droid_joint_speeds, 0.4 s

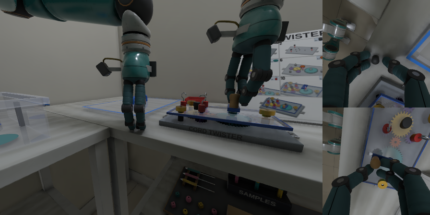R joints 139 47 -89 103 111 -78 65, 452 10 77, -3 6 -100, 95 32 -1, 7, tips 0 -13 145, 12 15 146, -12 7 146. L joints 124 88 -88 138 -82 78 104, 374 213 17, -1 0 -100, 89 46 -1, 22, tips 0 20 146, 12 -19 147, -12 -19 147. Torso joints 309. Base. Head 28 12. Camera 169 44 104, 86 46 -21, 47 -88 0

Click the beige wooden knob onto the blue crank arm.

[-0.03, 0.02, 0.02, -0.01, 0.02, 0.00, -0.08, 0.97, 0.000, 0.006, 0.004, 0.000, -0.005, 0.002, 0.000, -0.005, 0.003, 0.00, 0.00, 0.00, 0.00, 0.00, 0.00, 0.00, 0.80, 0.000, 0.000, 0.000, 0.000, 0.000, 0.000, 0.000, 0.000, 0.000, 0.000, 0.000, 0.000, 0.000, 0.00, 0.00]
